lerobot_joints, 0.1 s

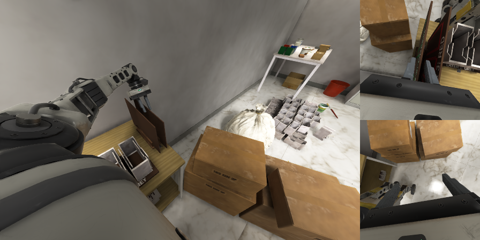R joints 113 114 -84 140 -77 91 -172, 267 -362 405, 37 14 -92, 36 -93 0, 110. L joints 55 62 -46 39 95 -104 -126, 411 524 223, -9 -49 -86, -98 18 0, 24. Torso joints 478. Base. Head 38 43. Camera 105 51 636, 58 45 -68, 62 -79 0
{"right_j1.pos": 113.0, "right_j2.pos": 114.1, "right_j3.pos": -83.9, "right_j4.pos": 140.4, "right_j5.pos": -77.4, "right_j6.pos": 91.5, "right_j7.pos": -172.4, "right_grip.pos": 100, "left_j1.pos": 54.7, "left_j2.pos": 61.7, "left_j3.pos": -45.7, "left_j4.pos": 39.5, "left_j5.pos": 94.6, "left_j6.pos": -103.6, "left_j7.pos": -126.0, "left_grip.pos": 22, "t1.pos": 478.1, "forward.pos": 0.0, "left.pos": 0.0, "turn_left.pos": 0.0, "pan.pos": 38.1, "tilt.pos": 43.0}

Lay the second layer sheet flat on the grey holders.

{"right_j1.pos": 113.0, "right_j2.pos": 114.1, "right_j3.pos": -83.9, "right_j4.pos": 140.4, "right_j5.pos": -77.4, "right_j6.pos": 91.5, "right_j7.pos": -172.4, "right_grip.pos": 100, "left_j1.pos": 54.7, "left_j2.pos": 61.7, "left_j3.pos": -45.7, "left_j4.pos": 39.5, "left_j5.pos": 94.6, "left_j6.pos": -103.6, "left_j7.pos": -126.0, "left_grip.pos": 0, "t1.pos": 478.0, "forward.pos": 0.0, "left.pos": 0.0, "turn_left.pos": 0.0, "pan.pos": 38.0, "tilt.pos": 43.0}
